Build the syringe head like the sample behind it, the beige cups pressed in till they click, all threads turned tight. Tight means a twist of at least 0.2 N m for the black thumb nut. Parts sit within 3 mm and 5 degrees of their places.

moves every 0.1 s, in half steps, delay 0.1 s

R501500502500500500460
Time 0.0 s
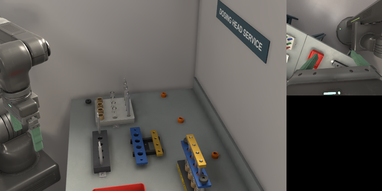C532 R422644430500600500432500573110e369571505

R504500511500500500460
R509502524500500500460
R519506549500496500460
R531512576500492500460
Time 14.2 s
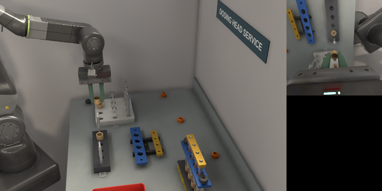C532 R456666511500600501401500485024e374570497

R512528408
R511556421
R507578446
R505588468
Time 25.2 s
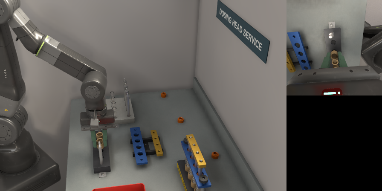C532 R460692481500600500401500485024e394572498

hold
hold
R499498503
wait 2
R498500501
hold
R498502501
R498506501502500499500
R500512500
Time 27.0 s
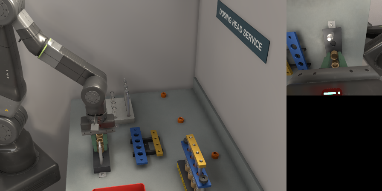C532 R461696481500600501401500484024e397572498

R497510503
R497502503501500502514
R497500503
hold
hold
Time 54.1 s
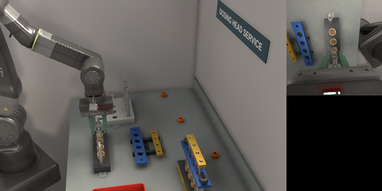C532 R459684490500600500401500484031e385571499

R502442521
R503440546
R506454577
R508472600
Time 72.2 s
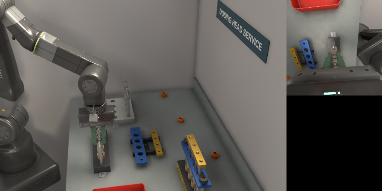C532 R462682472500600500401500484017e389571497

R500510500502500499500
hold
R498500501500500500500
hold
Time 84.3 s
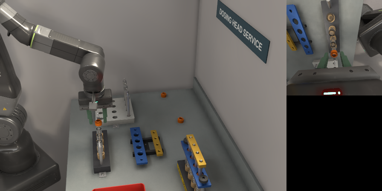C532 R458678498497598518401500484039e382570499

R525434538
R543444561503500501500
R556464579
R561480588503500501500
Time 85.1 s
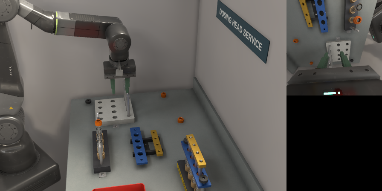C532 R478664527496598520401499484039e393572504

R563518587504500499500
R561522586
R561524586504500500500
R561526586
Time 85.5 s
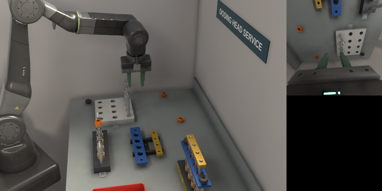C532 R492668546496598521401500484039e408576512

R560532584504502499500
R558536585
R557538581504500499500
R556544579
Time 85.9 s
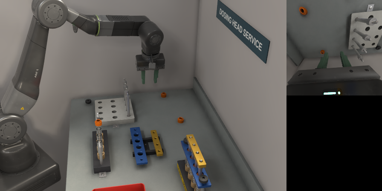C532 R505675564496597523401500485039e423584523

R554550574504500500500
R548556569
R538558554
R525558538
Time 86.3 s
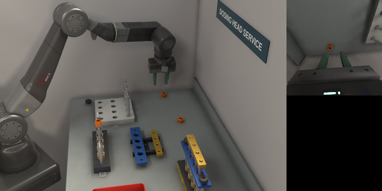C532 R517686580495597525401499484039e436596534

R513548518
R505532507
R498516501
hold
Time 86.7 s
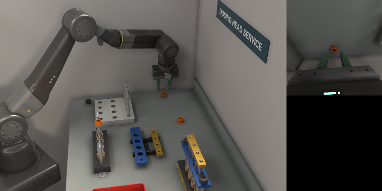C532 R520696584495597525401499484039e442603538

R497500499
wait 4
R497498497
hold
hold
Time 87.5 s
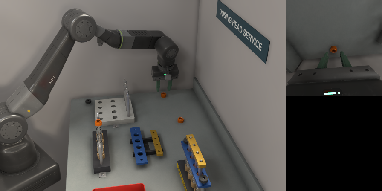C532 R520696584496597525401500484039e442603538

hold
R499504498
R500512496
R500522496
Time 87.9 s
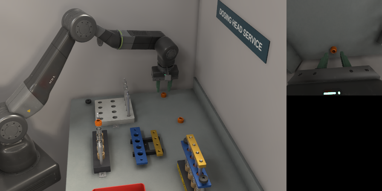C532 R520697583496597525401500484039e442603538

R499528498
R497522499
R497514499
hold
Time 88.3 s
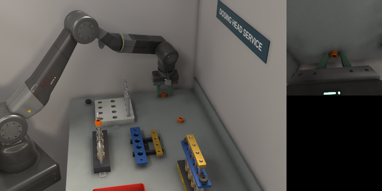C532 R520702583496597525401499484039e444605539

hold
R498498501499500498461
hold
hold
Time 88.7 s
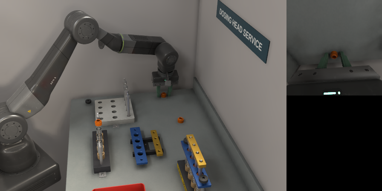C532 R520703583496597525401500484039e444605539

R497498499
hold
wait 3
R497484499
R496466495
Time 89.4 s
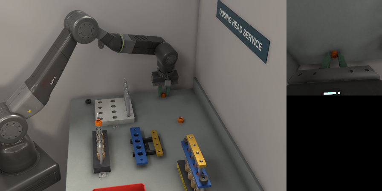C532 R520703583496597525401500484024e444605539

R490442480
R481426462
R473424440
R463434424
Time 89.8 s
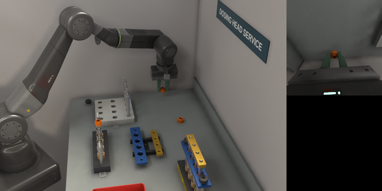C532 R518692579496597525401500485024e439599535

R458446413
R453454411
R450462408
R450468408
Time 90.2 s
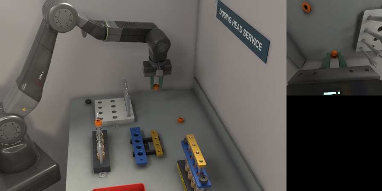C532 R510680561497597525401501485024e429587524

R447472407
R443476408
R442478409
R440480410
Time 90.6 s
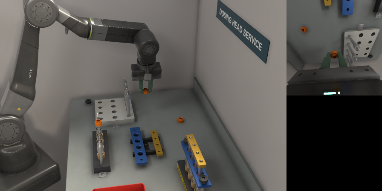C532 R498674541497597526401501485024e416579513

R438484410
R436486411
R436490411
R434492412
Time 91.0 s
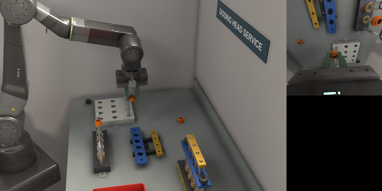C532 R485671522497597526401501485024e403574505

R432496412
R431500415
R431506421
R436510428
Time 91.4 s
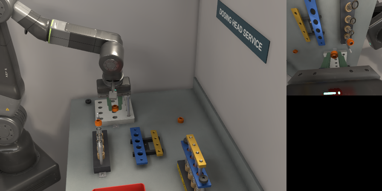C532 R471670503497597526401501485024e391571499

R448518443
R463522459
R479524478
R493520494
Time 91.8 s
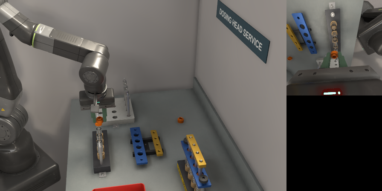C532 R460673491496597526401500485024e384571498

R498512501
hold
R500500500
hold
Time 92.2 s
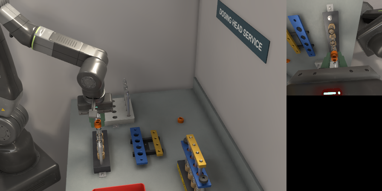C532 R459676490496597525401500484024e385571498

hold
hold
R501500502
R501500504
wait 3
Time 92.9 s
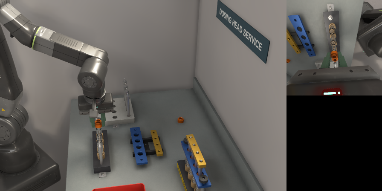C532 R459676490496597525401500484024e385571498

R500506500
R499510498
R497514499
R498514501
R499514503
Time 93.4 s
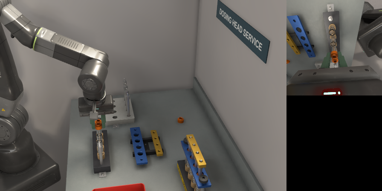C532 R459678490496597525401500484024e387571497

R498512501
R498506501
hold
hold
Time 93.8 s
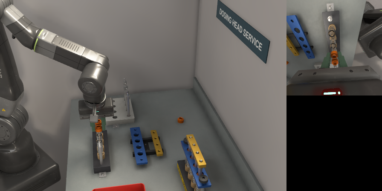C532 R459681490496597525401500484024e388571497

R500502500501500502515
hold
R498502501500500500500
hold
hold
